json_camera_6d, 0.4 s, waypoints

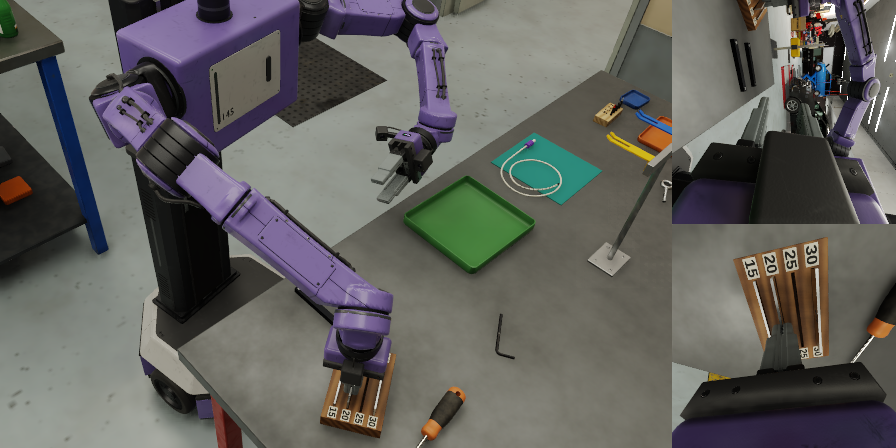R 27 261 1041, -5 67 74, 97 21 -12, 2. L 91 -71 1239, -57 67 -47, -27 -70 -67, 40. Camera 965, 6 -71 -70
{"right": {"position": [0.027, 0.261, 1.041], "rotation": [0.234, -0.715, 0.659, 0.971, 0.208, -0.119], "gripper": 0.002}, "left": {"position": [0.091, -0.071, 1.239], "rotation": [0.775, 0.254, -0.578, -0.268, -0.697, -0.665], "gripper": 0.040}}

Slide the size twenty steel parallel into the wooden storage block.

{"right": {"position": [0.027, 0.265, 1.043], "rotation": [0.231, -0.699, 0.677, 0.971, 0.211, -0.114], "gripper": 0.000}, "left": {"position": [0.091, -0.071, 1.239], "rotation": [0.776, 0.253, -0.577, -0.267, -0.697, -0.665], "gripper": 0.040}}
